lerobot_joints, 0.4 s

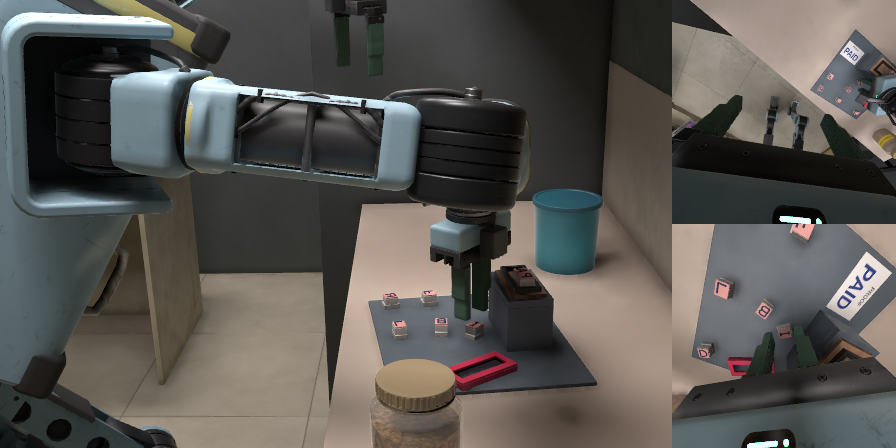R joints 116 39 -100 102 -98 78 -49, 511 -182 50, 0 -1 -100, 92 40 0, 28. L joints 149 29 -93 97 -66 96 -111, 486 111 335, 0 0 -100, 0 -100 0, 110. Torso joints 323. Base. Camera -14 -1075 509, 34 89 -32, 93 -37 -4
{"right_j1.pos": 116.3, "right_j2.pos": 38.8, "right_j3.pos": -99.7, "right_j4.pos": 102.0, "right_j5.pos": -98.2, "right_j6.pos": 78.0, "right_j7.pos": -49.1, "right_grip.pos": 26, "left_j1.pos": 148.7, "left_j2.pos": 28.7, "left_j3.pos": -93.0, "left_j4.pos": 97.3, "left_j5.pos": -66.0, "left_j6.pos": 96.5, "left_j7.pos": -110.6, "left_grip.pos": 100, "t1.pos": 323.0, "forward.pos": 0.0, "left.pos": 0.0, "turn_left.pos": 0.0}

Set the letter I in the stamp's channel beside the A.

{"right_j1.pos": 116.1, "right_j2.pos": 38.7, "right_j3.pos": -99.8, "right_j4.pos": 101.7, "right_j5.pos": -98.5, "right_j6.pos": 77.7, "right_j7.pos": -49.2, "right_grip.pos": 26, "left_j1.pos": 148.7, "left_j2.pos": 28.7, "left_j3.pos": -93.0, "left_j4.pos": 97.3, "left_j5.pos": -66.0, "left_j6.pos": 96.5, "left_j7.pos": -110.6, "left_grip.pos": 100, "t1.pos": 323.1, "forward.pos": -0.1, "left.pos": 0.2, "turn_left.pos": 0.0}
